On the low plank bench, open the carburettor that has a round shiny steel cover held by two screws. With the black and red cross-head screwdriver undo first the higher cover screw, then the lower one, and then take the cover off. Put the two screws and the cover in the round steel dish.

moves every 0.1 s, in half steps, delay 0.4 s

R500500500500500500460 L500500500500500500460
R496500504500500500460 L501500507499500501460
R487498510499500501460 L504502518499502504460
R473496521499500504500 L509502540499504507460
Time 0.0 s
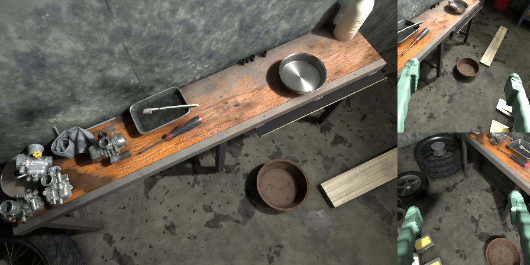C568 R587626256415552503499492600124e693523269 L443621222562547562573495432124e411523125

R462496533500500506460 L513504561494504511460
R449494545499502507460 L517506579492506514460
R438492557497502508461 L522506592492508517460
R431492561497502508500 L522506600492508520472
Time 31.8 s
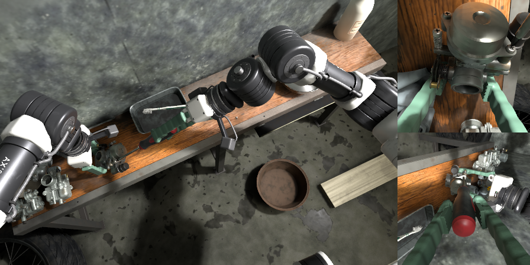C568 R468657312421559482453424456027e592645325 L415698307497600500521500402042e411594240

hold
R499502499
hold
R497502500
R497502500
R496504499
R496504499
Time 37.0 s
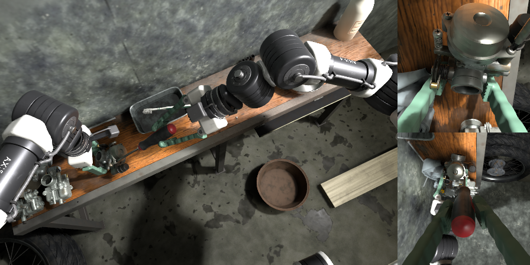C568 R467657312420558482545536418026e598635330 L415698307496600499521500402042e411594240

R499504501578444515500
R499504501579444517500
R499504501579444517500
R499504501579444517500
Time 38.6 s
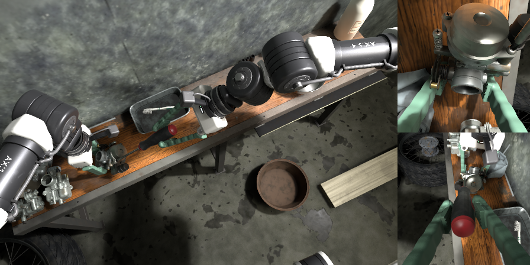C568 R467658311421558481458472586026e603607334 L415698307497600499521500402042e412594241

R504496501452536489500
R501500501429554483500
R500500503422558482500
R499500501421558481500
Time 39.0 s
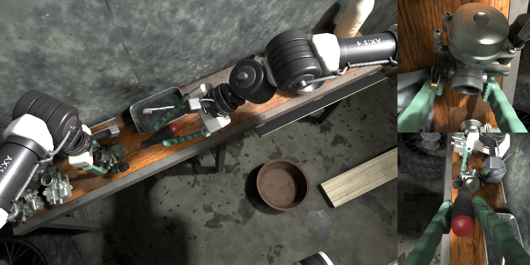C568 R469656312421559482455465582026e605605335 L415698307497600499521500402042e412594241

R500500500421560481500e499526499
R500500500421560481500
R500500500421558483500
R500502500419558482500
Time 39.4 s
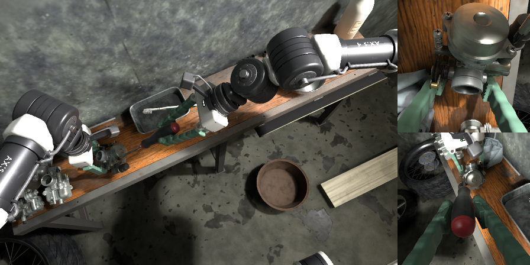C568 R469656312421559482490517598026e605610335 L415698307497600499521500402042e412594241

R500500500421560481500e494524497
R499500499421560481500
R499500499421558481500
R500502503421558481500
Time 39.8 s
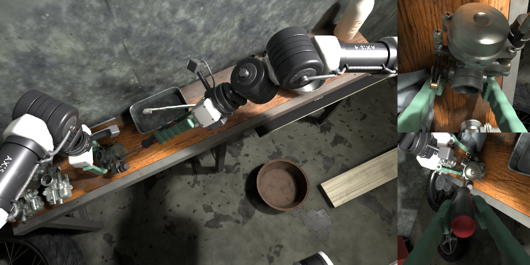C568 R469656312421558482535568565026e605617334 L415698307497600499521500402042e412594241

R500500503421560481500
R500500500419560482500e494524494
R500500500419560482500
R500502500421558481500
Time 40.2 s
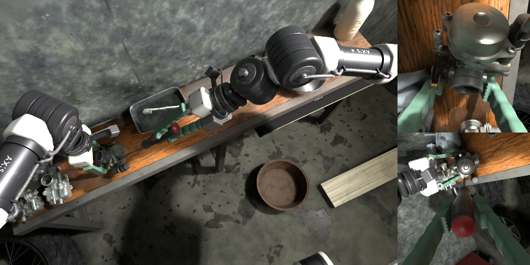C568 R469656312421559482559581505026e603623333 L415698307497600499521500402042e412594241

R499500501421558481500
R499500501419560482500
R499500499419560482500
R499500499421558481500
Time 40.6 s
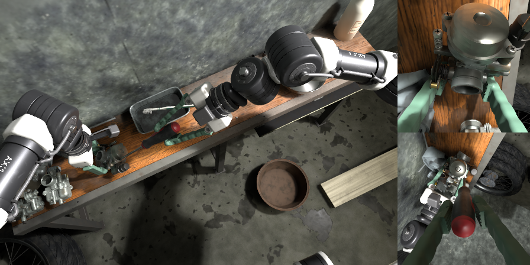C568 R469656312421558482551547428026e602629332 L415698307497600499521500402042e412594241

R500500500421558481500
R500500500422558482500
R500500503425558482500
R499500501425556482500
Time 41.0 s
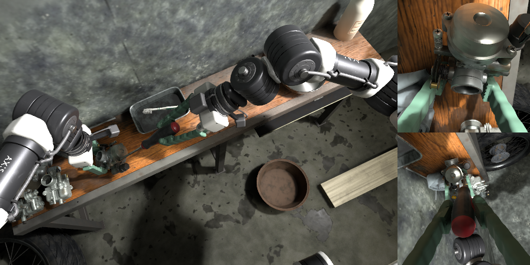C568 R469656312421558482519495402026e599636330 L415698307497600499521500402042e412594241

R497500500429552483500
R497504500456532490500
R497504500484512496500
R496502499497502500500
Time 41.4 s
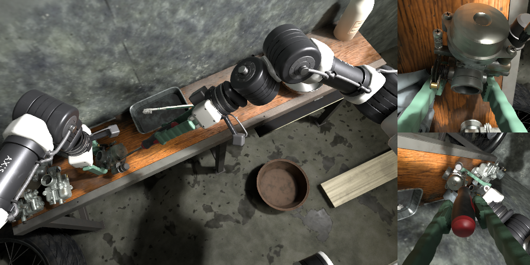C568 R469656312421559482474442423026e596641328 L415698307497600499521500402042e412594241

R496502499
hold
hold
hold
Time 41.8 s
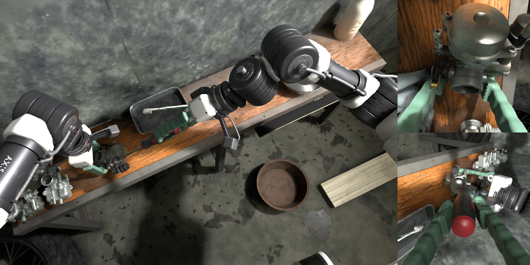C568 R469656312421559482453423456026e594644326 L415698307497600499521500402042e412594241

R500504503
R500506503
R497506503
R494504500
R494504497
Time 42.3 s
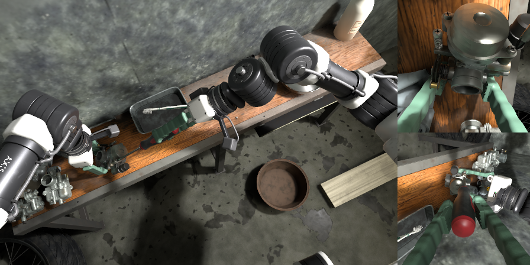C568 R468656312421558482453423456026e593644326 L415698307497600499521500402042e412594241

R494504497504496501500
R494504497533476507500e509480511
R494504497564454515500
R496504499578442518500
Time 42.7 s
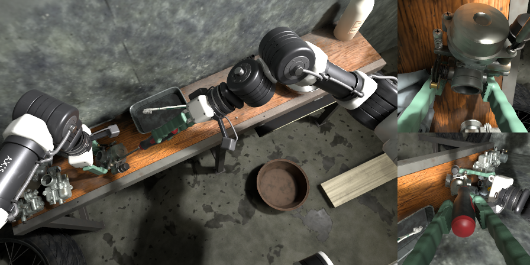C568 R468658312421558482453423456026e593645325 L415698307497600499521500402042e412594241

R496504499579440519500
R496504499579442517500
R496504496581442518500e509468511
R496506499581440518500
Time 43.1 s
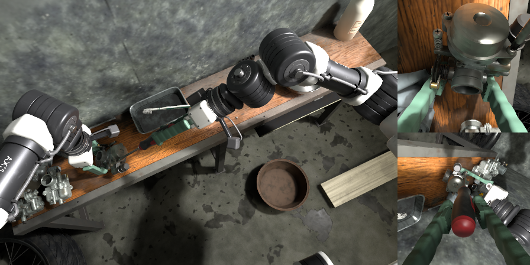C568 R467657312421558482473440425026e595642327 L415698307497600499521500402042e412594241

R496506499581440518500
R496506499579442517500
R496506499579442517500
R496506499582442517500
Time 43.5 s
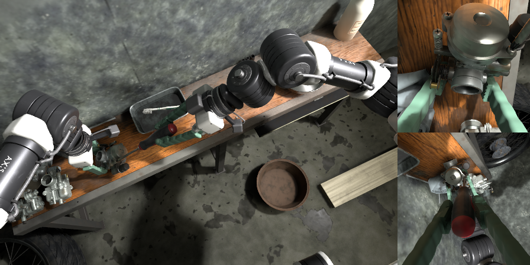C568 R467657312421558482512486402026e598636330 L415698307497600499521500402042e412594241

R496506499582442517500e506464508
R497506500582442517500
R497508500582442517500
R497508500582442517500
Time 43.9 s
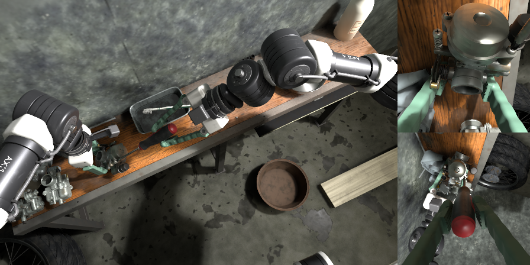C568 R467657312420558481553551432026e600631331 L415698307496600499521500402042e412594241

R497506500582442517500
R497506500582442517500e499464504
R496506501582442517500
R496506501581442518500e497464503
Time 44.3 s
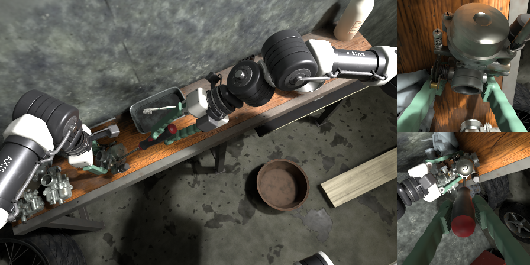C568 R467657312420558481559581501026e602624333 L415698307497600499521500402042e412594241

R496506501581442518500
R497506500581444518500
R496506499581444518500
R496506501582442517500e494460500
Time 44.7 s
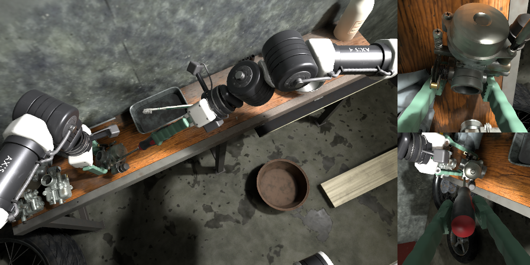C568 R467657312421558481531566568026e603618334 L415698307497600499521500402042e412594241

R496506501584442518500
R496506501581444518500
R501500501554462511500
R507494501520488503500
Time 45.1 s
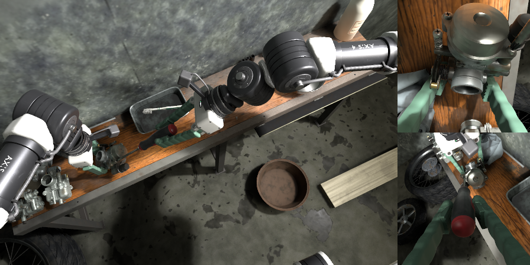C568 R468657312421558481487515598026e604611334 L415698307497600499521500402042e412594241

R508492500477518494500e513498501
R504496501442542488500e507516501
R501500501425554482500
R500500500422558482500
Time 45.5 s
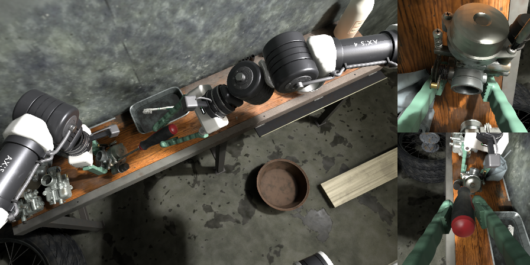C568 R468657312421559481457468584026e604604334 L415698307497600499521500402042e412594241

R500500500422560482500
R499500501422560482500
R499500501421558481500e496526499
R500500500421558481500
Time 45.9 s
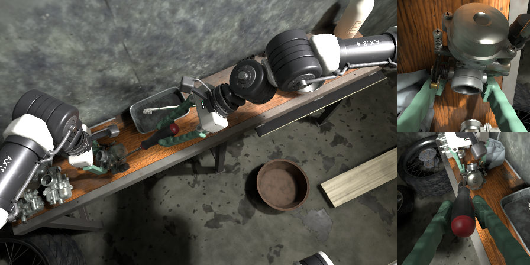C568 R469656312421559481486512598026e605607335 L415698307497600499521500402042e412594241

R500500500422558482500
R500502500422558482500
R500502500419558482500e497524497
R500500500421558481500
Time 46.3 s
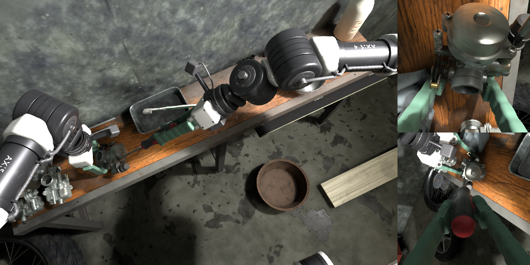C568 R469656312421559482526559577026e605614334 L415698307497600499521500402042e412594241

R500500500421558481500
R499500501421560481500
R499500501422560482500
R500500500422558482500
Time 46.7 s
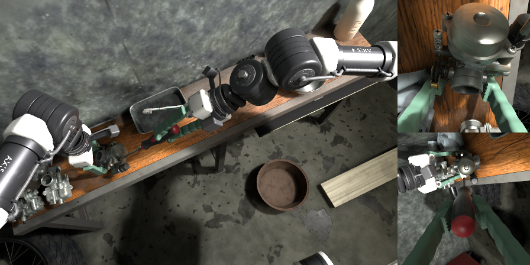C568 R469656312421558482557581513026e604620334 L415698307497600499521500402042e412594241

R500500500419558482500
R499500501421558481500e490522493
R499502501422558482500
R500500500426556483500e494516494
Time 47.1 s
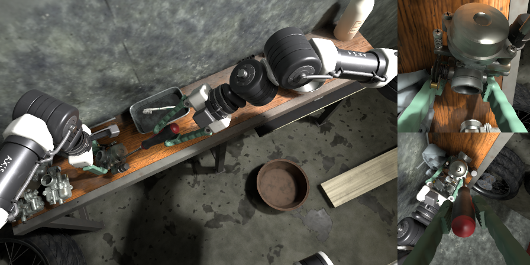C568 R469656312421559482554553435026e602627333 L415698307497600499521500402042e412594241

R500500500431552485500
R500500500431550485500e493512496
R500502500425554482500
R500500500422556482500
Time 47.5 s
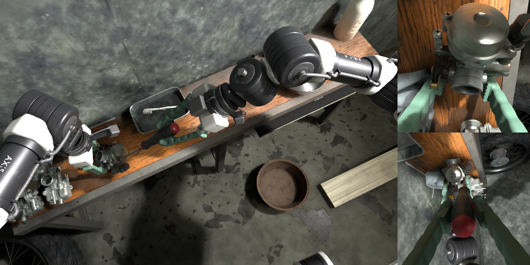C568 R469657312421558482520497402026e600633331 L415698307497600499521500402042e412594241

R500500500422558482500
R500500500432552483500
R499500501459530490500
R499500501
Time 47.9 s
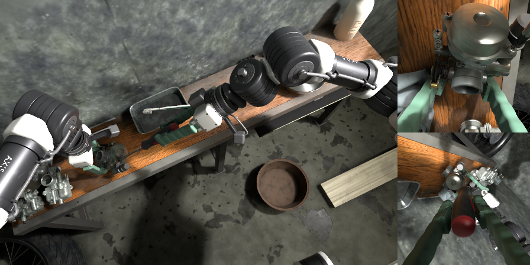C568 R469656312421558482478446419026e599636330 L415698307497600499521500402042e412594241

hold
hold
R497502500
R494504503
